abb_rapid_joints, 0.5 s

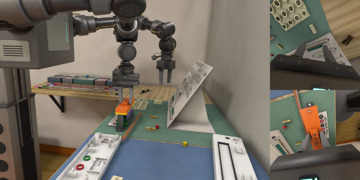R joints 99 2 -112 109 -67 2 113, 428 -30 103, 0 0 -100, -99 14 0, 33. L joints 102 22 -118 71 -71 18 90, 629 260 142, 0 0 -100, 76 66 0, 55. Torso joints 764. Camera 498 -830 337, -4 97 -23, 100 5 3
T_ROB_R: MoveAbsJ [99.3,2.4,-111.6,108.7,-66.9,2.1,112.9], vmax, fine, tool0;
T_ROB_R: g_MoveTo 32.7;
T_ROB_L: MoveAbsJ [101.7,21.7,-118.2,70.6,-71.0,17.9,90.1], vmax, fine, tool0;
T_ROB_L: g_MoveTo 55.2;
Set_torso [764.5];

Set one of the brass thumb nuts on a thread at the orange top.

T_ROB_R: MoveAbsJ [103.8,15.0,-115.3,112.7,-65.0,4.1,93.6], vmax, fine, tool0;
T_ROB_R: g_MoveTo 35.7;
T_ROB_L: MoveAbsJ [101.9,21.8,-118.2,70.7,-71.2,18.0,90.1], vmax, fine, tool0;
Set_torso [762.6];
